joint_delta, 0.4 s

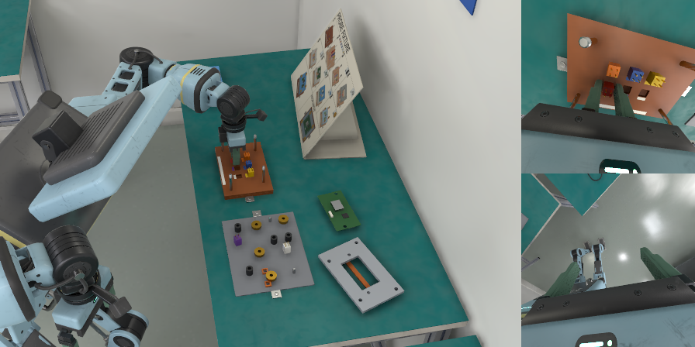R joints 29 131 37 121 142 -91 46, 328 -281 347, 0 0 -100, 0 -100 0, 110. L joints 138 109 -113 121 81 -87 41, 305 535 30, 0 1 -100, 46 -89 0, 23. Torso joints 361. Base. Camera 785 -789 1337, -21 68 -70, 96 29 0

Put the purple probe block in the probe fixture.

L505499543510524458506500 B500500500
